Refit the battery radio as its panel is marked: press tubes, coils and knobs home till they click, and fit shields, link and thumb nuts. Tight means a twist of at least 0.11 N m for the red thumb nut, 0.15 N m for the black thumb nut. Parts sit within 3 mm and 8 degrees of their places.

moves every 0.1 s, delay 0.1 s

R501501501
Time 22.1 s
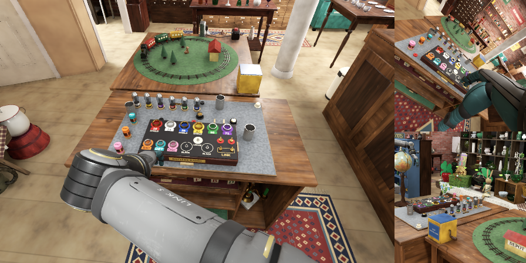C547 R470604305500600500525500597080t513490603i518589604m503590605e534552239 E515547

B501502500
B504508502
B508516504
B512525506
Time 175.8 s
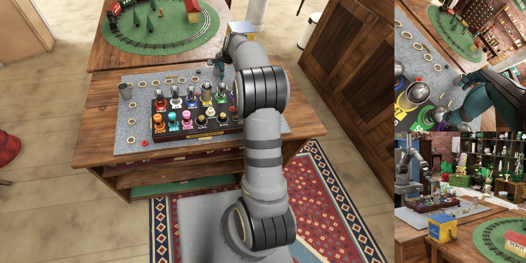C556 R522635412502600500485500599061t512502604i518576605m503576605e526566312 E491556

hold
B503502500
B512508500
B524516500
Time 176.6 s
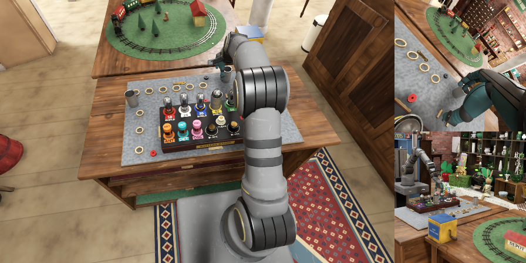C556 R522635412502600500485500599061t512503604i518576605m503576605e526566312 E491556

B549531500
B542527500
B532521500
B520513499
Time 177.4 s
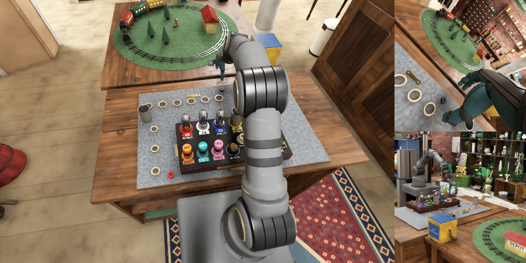C556 R522635412502600500485500599061t512503604i518576605m503576605e526566312 E491556

hold
hold
hold
R516511507
R533520515
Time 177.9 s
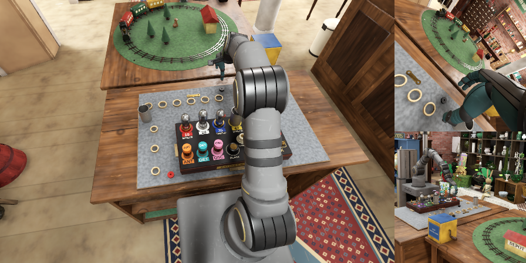C556 R523635413502600500485500599061t512503604i518576605m503576605e527567312 E491556

R549530522500500501500
R555533526
R557535526500500502500
R557535526
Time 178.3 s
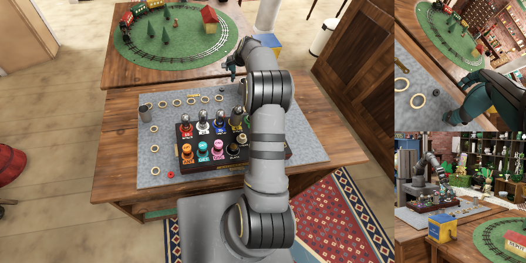C556 R539645420501600500485500599061t512503604i518576605m503576605e536577320 E491556

R553532523
R545528520
R530518513
R515510507
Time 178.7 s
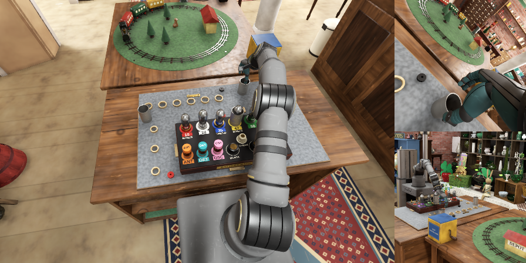C556 R554654427500600499485501599061t512503604i518576605m503576605e544593327 E491556

hold
hold
hold
hold
R500513501500499501500
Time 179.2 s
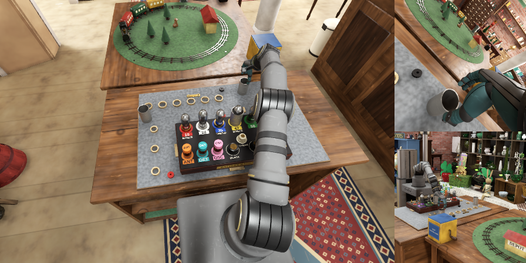C556 R555655428500600500485500599061t512503604i518576605m503576605e545594327 E491556

R500524502t500504500i500497500m500497500
R500530502t500507500i500494500m500495500
R500527501m500495500
R500518500t500506500i500495500m500495500
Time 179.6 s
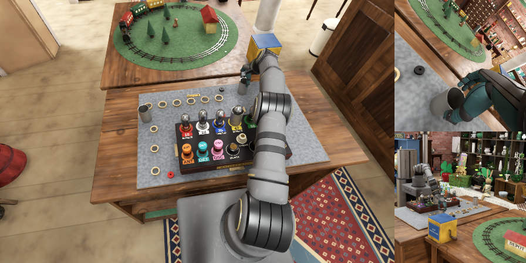C556 R555663428499600500484500599051t512508604i518571605m503572605e546600328 E491556

Rt500505500i500495500m500495500
Rt500505500i500495500m500495500
Ri500495500m500495500
Ri500498500m500500501
Rt501508500i499496500m500499500
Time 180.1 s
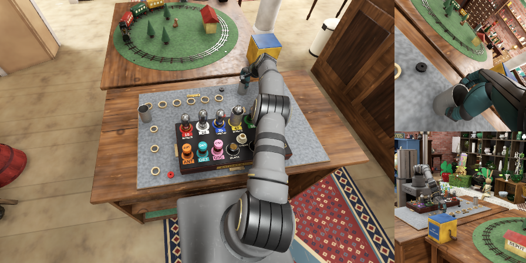C556 R555665428499600500484500599044t513511604i518567605m503567605e546601329 E491556

R497495494500498500500t501514498i499493499m500497499
R490485481500493500500t501514498i499492499
R482473468500488500500t501514498i500490499m500494499
R475464456500484500500
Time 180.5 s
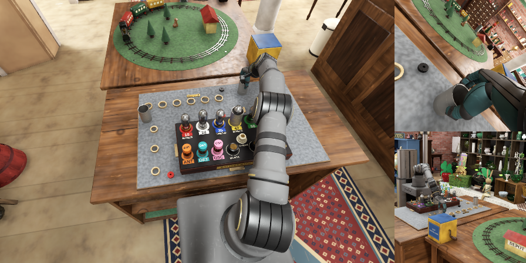C556 R554662425499600500481500598042t513513604i518567605m503568605e546591326 E491556

R471460451500482500500
R470458448500482500500t500514498
R470458448500481500500
R470458448499481500500
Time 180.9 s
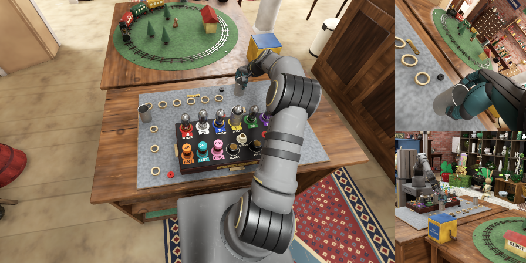C556 R545649410500600501462499593042t513513604i518567605m503567605e547571313 E491556

R470458448499481500500
R470458448499481500500
R470458448499481500500
R470458448499481500500
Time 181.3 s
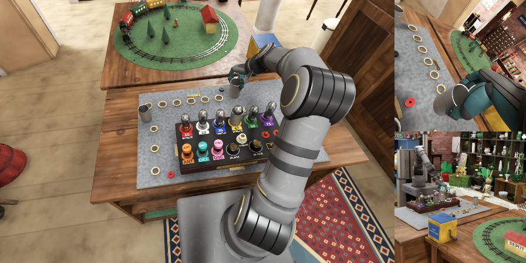C556 R535635393500600501444499583042t512513604i518567605m503567605e545558299 E491556

R470461447499481500500
R469466445499481500500
R472483451499482501500
R479506463499484501500
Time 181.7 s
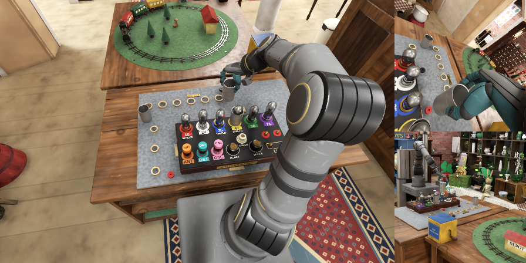C556 R525623376501600501428500569042t512513604i518567605m503567605e539550285 E491556

R487519478499488501500
hold
R498509497
hold
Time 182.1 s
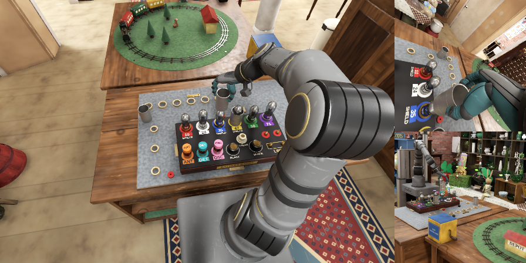C556 R520626368500600500419500559042t512513604i518567605m503567605e539550283 E491556

hold
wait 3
R501502501
hold
hold
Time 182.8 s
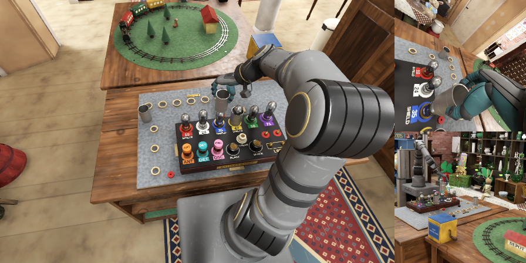C556 R520627368500600500419500559042t512513604i518567605m503567605e539550284 E491556

hold
R501505500t501517497i499488498m501494499
R502510500499500500500t502527493i499482496m501490497
R502518499t503530492i499480496m501489498
R502525500t503531491i499480495m500488497
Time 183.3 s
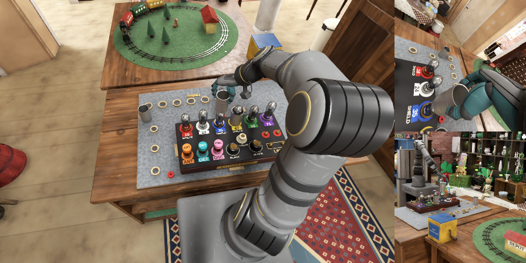C556 R521629368500600499419500559041t512513604i518566605m504567605e539550285 E491556

R501535500
R500543500
R500545500
R500543500
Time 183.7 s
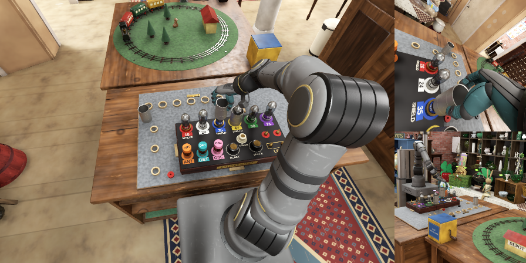C556 R521641368500600499419500559040t512513604i518566605m503567605e543553290 E491556

R500535500
R500527500
R500520500
R501515500
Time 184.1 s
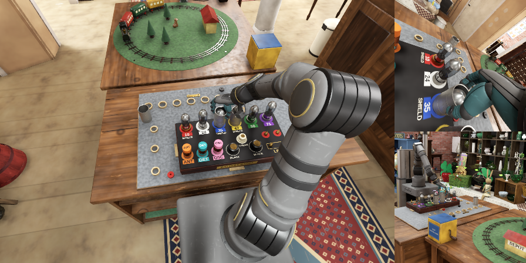C556 R521651368500600499419500559040t512513604i518566605m503567605e546556295 E491556

R501513500
R501511501
hold
R501508500
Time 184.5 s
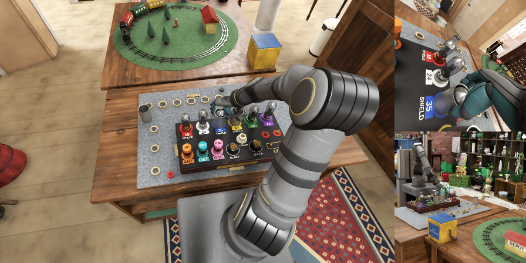C556 R521653368500600500419500559040t513513604i518566605m503567605e546556297 E491556

hold
R501507500
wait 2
R501504500t500516497i500490499m500494499
R501502500t500501500i500499500m500499500
R501501500t500499500i500501500m500501500
Rt500499500i500501500m500501500
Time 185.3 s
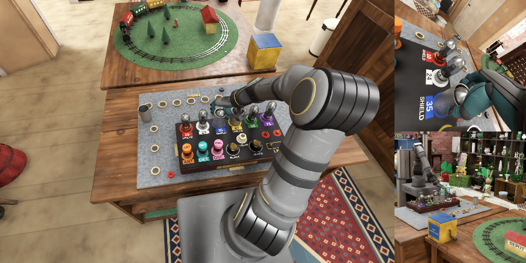C556 R521653368500600499419500559043t513512605i518568605m503568605e546556296 E491556

R501500501t500498500i500501500m500502500
R501496501t500497500i500502500m500502500
R500482501t500491500i500508500m500509500
R498465500t500491500i499511500
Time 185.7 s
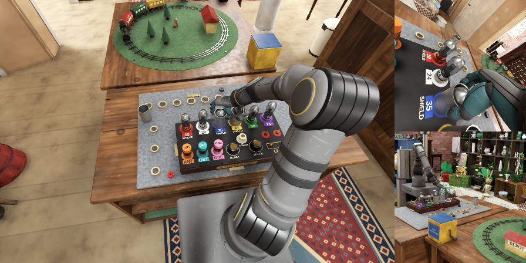C556 R521651368500600499419500559051t513508605i518571605m503572605e546556295 E491556

R492451501t500494500i500506500m501505500
R483446503i500501500m501500500
R468454506i500498500
R454467510
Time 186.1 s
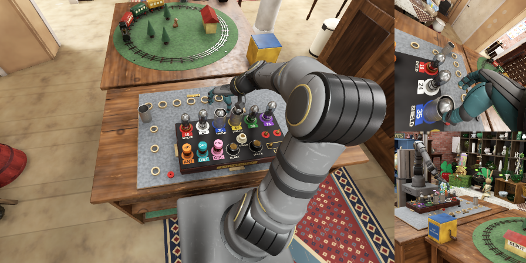C556 R516635369500600499419500559062t513502605i518577605m504577605e540551288 E491556

R443486512
R438501512
R437513512
R438519512
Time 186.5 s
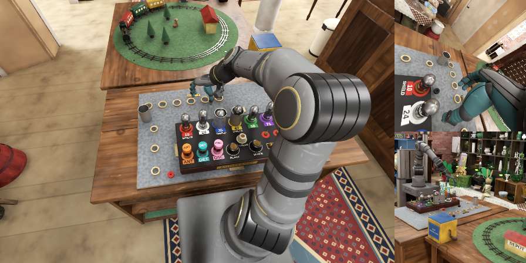C556 R497632372500600499419501559062t513502605i518576605m504576605e536552291 E491556

R438523513
R439526512
R439527512
R439527511501500500500
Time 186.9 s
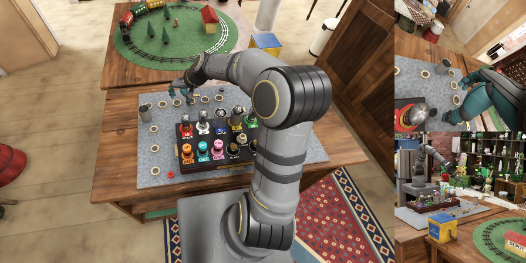C556 R477640376500600499419501559062t513502605i518576605m504576605e530558302 E491556

R439527512
R439527512
R440527512
R442526511
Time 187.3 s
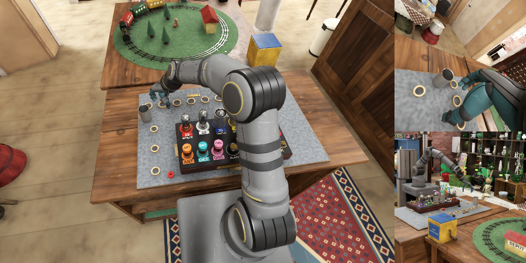C556 R457648380500600499419501559061t513502605i518576605m504576605e519566310 E491556

R447524510
R455520509
R470514506
hold
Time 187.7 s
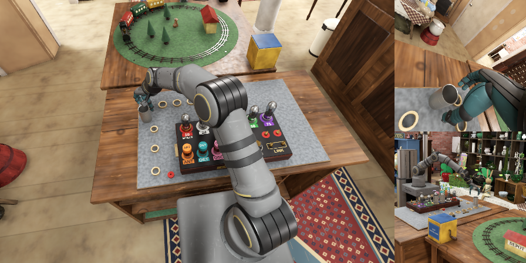C556 R441655383500600499419501559061t513502605i518576605m504576605e507576314 E491556

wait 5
R501500500
hold
R501500500
hold
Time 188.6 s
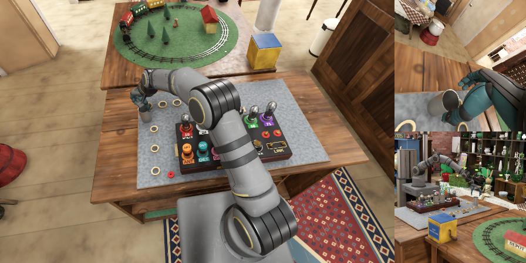C556 R440655384500600500419500559061t513502605i518576605m504576605e507577314 E491556

hold
R501513502501500500500
R501524503t500503500i500497500m500497500
R501530502t500505500i500495500m500495500
R501526501i500495500m500495500
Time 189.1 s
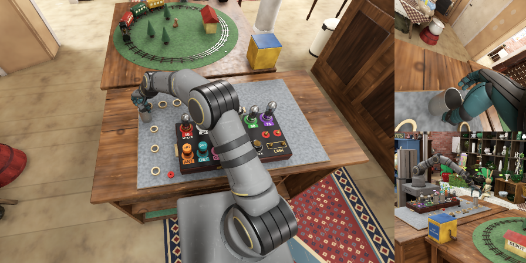C556 R440661384500600500419500559057t513504605i518574605m504574605e506580316 E491556

R500517500t500505500i500495500m500495500
Rt500504500i500495500m500495500
Rt500504500i500495500m500495500
R501502500t500504500i500495500m500495500
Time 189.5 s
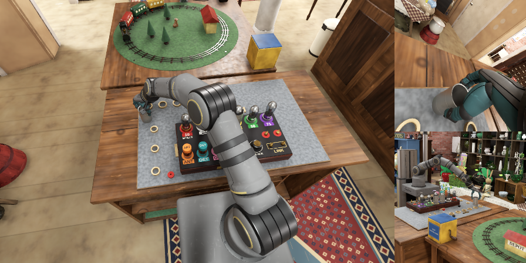C556 R440665384500600500419500559045t513509605i518567605m504567605e506582317 E491556

Rt500504500i500495500m500495500
Rt500502500i500499500m499500500
Rt500507500i500497500m500499500
Rt500513498i500494499m500498499
R501502500t500515498i500492499m500496499
Rt501515498i500490499m500494499
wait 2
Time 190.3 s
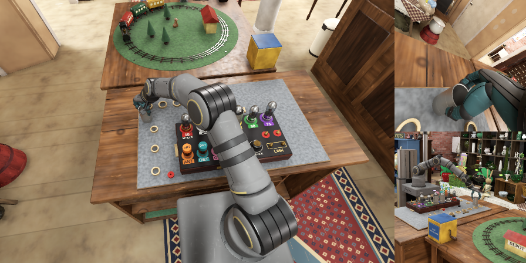C556 R440665384500600500419500559042t513511604i518566605m503566605e506582317 E491556

R512489495500498500500
R523477490500496500500
R536462485500495501500
R542456481500493500500
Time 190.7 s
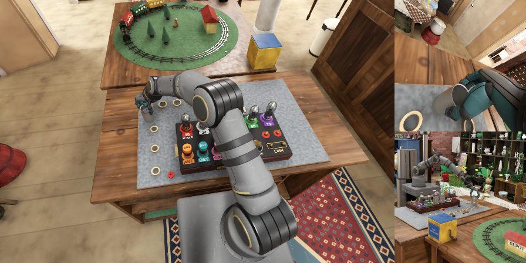C556 R445659382500600501418500557042t513511604i518566606m503566605e511575315 E491556

R545452479499493500500
R546451479499493500500
R546451479499493500500
R546451479499492500500e529467462
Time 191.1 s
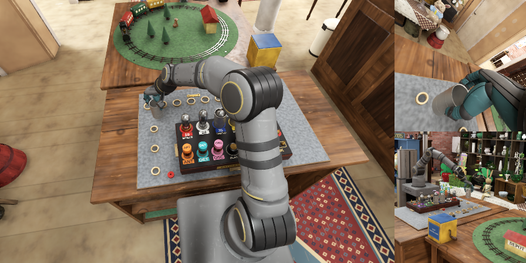C556 R460643375500600500414499550042t513511604i518566606m503566605e525562307 E491556

R547451478499492500500
R547451478499492500500
R549456478499493500500
R549464478499493500500
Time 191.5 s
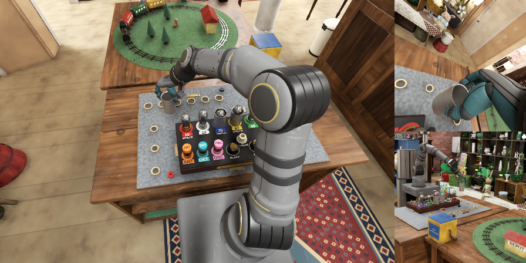C556 R475627368500600500410500543042t513511604i518566606m503566605e532553294 E491556

R540487482499493500500
R528509487499494500500
R515517493
hold
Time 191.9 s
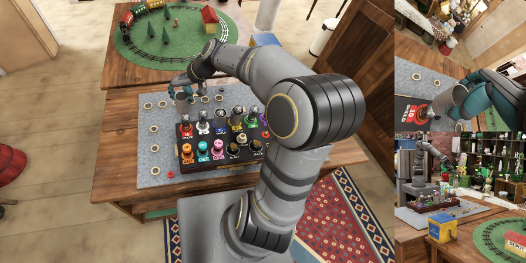C556 R485626363500600500407500537042t513511604i518566606m503566605e534551288 E491556

R503505499
hold
hold
hold
R501505501501500500500t502522496i499485497m501492498
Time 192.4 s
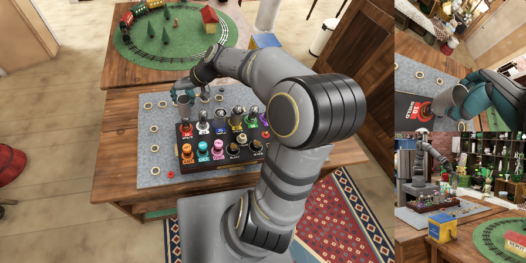C556 R486627363500600499407500536042t513511604i518566606m503566605e534551288 E491556

R501510501t503530492i498480495m501489497
R501518501
R501526501t502531492i499479495m501488497
R500535501
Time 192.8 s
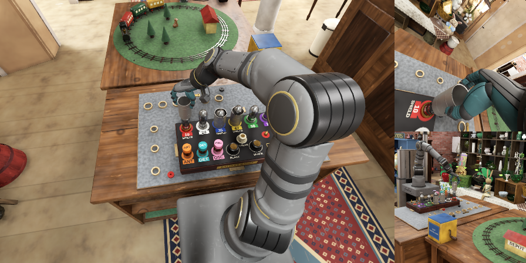C556 R486631363500600500407500536041t514512605i517565605m503565605e535552290 E491556

R500542501
R500545500
R501543500
R501535500
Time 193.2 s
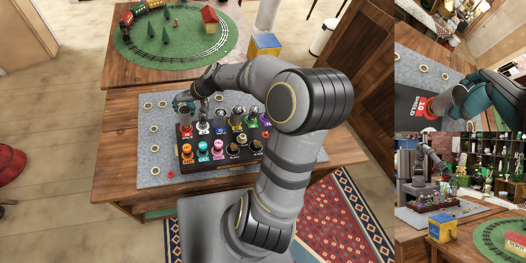C556 R486645363500600500407500536040t513511605i518565605m504565605e537555297 E491556

R501527500
R500520500
R500516500
R501513500
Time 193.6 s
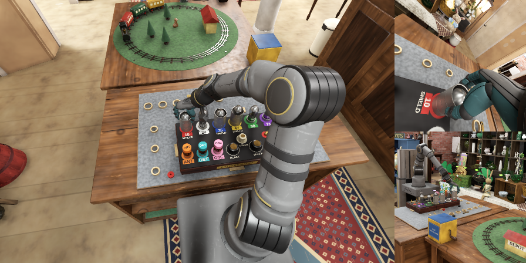C556 R486652363500600500407499536040t513511605i518565605m504565605e538558301 E491556

R501512500
hold
hold
hold
